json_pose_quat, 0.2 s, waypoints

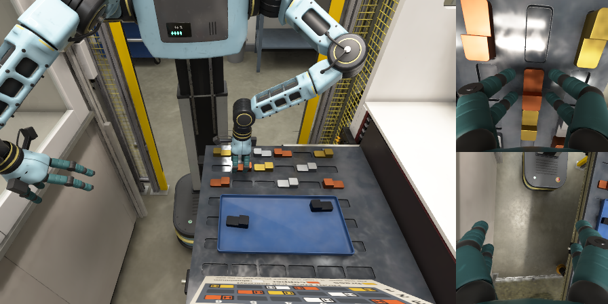R 490 -325 234, -27 22 -94, -2 97 23, 112, tips 19 -66 131, 19 66 131, -19 66 131, -19 -66 131. L 277 118 36, 0 -5 -100, -100 4 0, 42, tips 18 29 131, 19 -29 131, -19 -28 131, -19 28 131. Base. Camera 910 37 721, -71 5 -70, 8 100 -1
{"right": {"position": [0.490, -0.325, 0.234], "rotation": [0.136, 0.024, -0.984, -0.113], "gripper": 0.112, "thumb": [0.019, -0.066, 0.131], "index": [0.019, 0.066, 0.131], "middle": [-0.019, 0.066, 0.131], "ring": [-0.019, -0.066, 0.131]}, "left": {"position": [0.277, 0.118, 0.036], "rotation": [0.018, 0.693, -0.720, 0.019], "gripper": 0.042, "thumb": [0.018, 0.029, 0.131], "index": [0.019, -0.029, 0.131], "middle": [-0.019, -0.028, 0.131], "ring": [-0.019, 0.028, 0.131]}, "base": [0.000, 0.000, 0.000]}

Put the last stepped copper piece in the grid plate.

{"right": {"position": [0.490, -0.325, 0.235], "rotation": [0.136, 0.024, -0.984, -0.112]}, "left": {"position": [0.278, 0.118, 0.072], "thumb": [0.018, 0.030, 0.131], "index": [0.019, -0.030, 0.131], "middle": [-0.019, -0.029, 0.131], "ring": [-0.019, 0.028, 0.130]}}
